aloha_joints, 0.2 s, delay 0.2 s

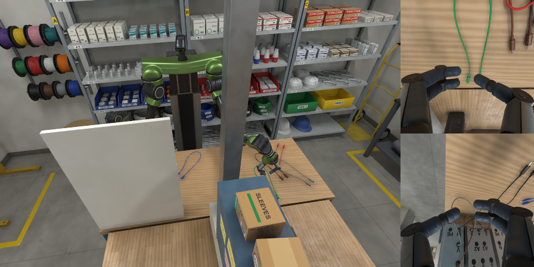R joints 49 18 136 7 -106 -142, 433 -501 154, 47 17 -87, -34 94 0, 22, tips 0 -20 130, 12 18 131, -12 19 131. L joints 12 46 78 -35 -100 -121, 706 406 102, 12 -3 -99, 13 99 -1, 21, tips 0 20 130, 12 -18 130, -12 -19 130. Torso joints 538. Base. Camera 1507 -76 1113, -77 9 -63, 14 99 -3
[0.206, 0.799, 1.365, -0.611, -1.754, -2.105, 0.17, 0.000, 0.020, 0.130, 0.012, -0.018, 0.130, -0.012, -0.019, 0.130, 0.850, 0.315, 2.382, 0.129, -1.851, -2.485, 0.17, 0.000, -0.020, 0.130, 0.012, 0.018, 0.131, -0.012, 0.019, 0.131, 0.538, 0.000, 0.000, 0.000]

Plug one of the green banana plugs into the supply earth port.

[0.185, 0.937, 1.022, -0.612, -1.589, -1.981, 0.17, 0.000, 0.020, 0.130, 0.012, -0.018, 0.130, -0.012, -0.019, 0.131, 0.850, 0.314, 2.382, 0.129, -1.851, -2.485, 0.17, 0.000, -0.021, 0.130, 0.012, 0.018, 0.131, -0.012, 0.019, 0.131, 0.538, 0.000, 0.000, 0.000]
